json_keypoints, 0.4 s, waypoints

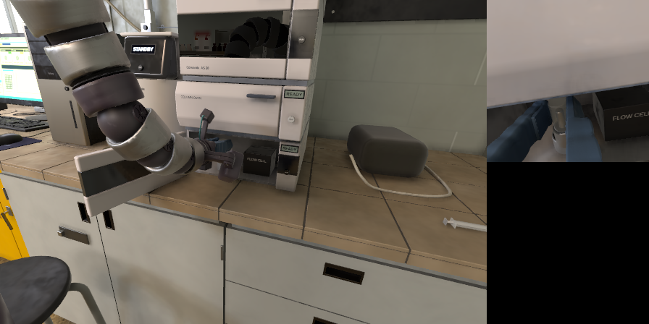R 598 -469 99, 69 -71 -17, -71 -70 1, 24. Camera -49 -191 312, 83 -43 -36, -45 -89 4
{"arm": {"points": [515.2, -384.8, 119.2, 613.7, -453.9, 98.7, 581.9, -485.0, 99.1]}}

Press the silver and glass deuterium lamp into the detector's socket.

{"arm": {"points": [533.8, -397.7, 117.9, 624.2, -474.5, 97.1, 610.0, -488.6, 97.3]}}
